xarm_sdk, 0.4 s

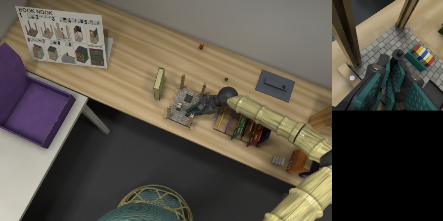R 649 -46 65, -23 56 -80, 92 39 0, 7. Base. Camera 251 -23 1332, 28 8 -96, 27 -96 0
arm.set_servo_cartesian([649.3, -46.2, 64.7, 179.8, -37.3, 112.9])
arm.set_gripper_position(54)
base.move(0.0, 0.0, 0.0)

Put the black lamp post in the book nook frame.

arm.set_servo_cartesian([650.1, -44.9, 56.0, 179.6, -36.7, 113.5])
arm.set_gripper_position(8)
base.move(-0.1, 0.0, 0.0)
